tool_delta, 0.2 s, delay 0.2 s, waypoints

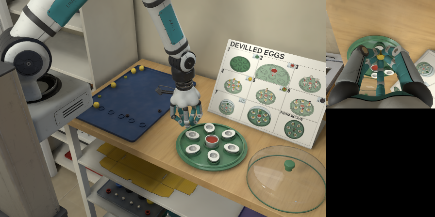R 59 789 1010, 7 100 -2, 97 -6 25, 19, tips 0 -17 147, 17 -5 146, 10 14 147, -10 14 147, -16 -5 147. Base. Camera 867, -2 58 81, 100 4 0

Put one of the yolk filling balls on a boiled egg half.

R485513508500500499485t500504499i497500499m497495497r503496497l505501497 B500500500
